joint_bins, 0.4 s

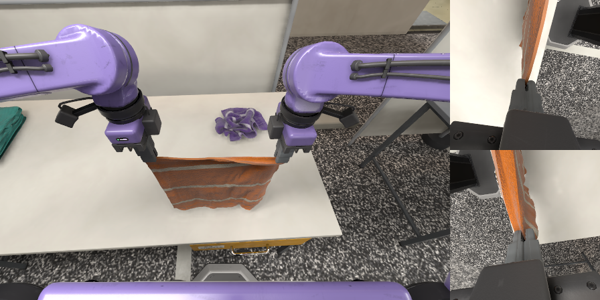R joints 145 41 55 122 -24 -92 -1, 376 -132 1144, -4 0 -100, 100 4 -4, 5. L joints 145 51 60 125 -20 -104 9, 362 165 1170, -4 0 -100, -100 -5 4, 3. Torso joints 817. Base. Head 0 54. Camera 123 0 1523, 58 0 -81, 0 -100 0

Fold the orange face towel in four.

127 135 127 146 132 130 136 17 131 135 124 147 133 133 134 0 127 128 128 128 128 128
